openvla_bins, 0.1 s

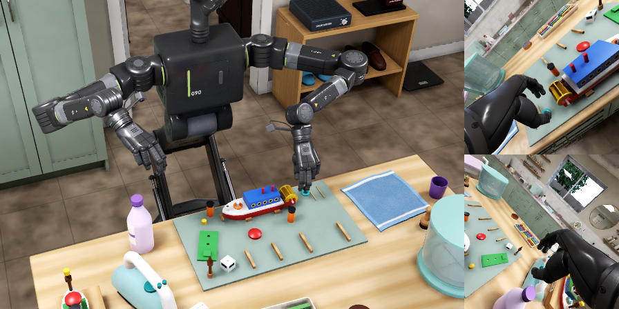R -217 36 1722, 24 87 42, 69 15 -71, 42, tips 15 18 125, 24 75 125, 7 75 125, -10 40 66, -22 39 59. L 221 89 2028, -3 80 60, -24 -59 77, 41, tips 15 -21 124, 24 -76 125, 6 -77 125, -10 -40 66, -21 -39 59. Base. Camera 1429, 1 -77 -64

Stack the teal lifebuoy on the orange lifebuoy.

128 128 128 128 128 128 112 128 128 128 128 128 128 128 128 128 128 128 128 128 128 128 133 132 134 130 129 129 99 128 128 128 128 128 128 128 128 128 128 128 128 128 128 128 128 128 128
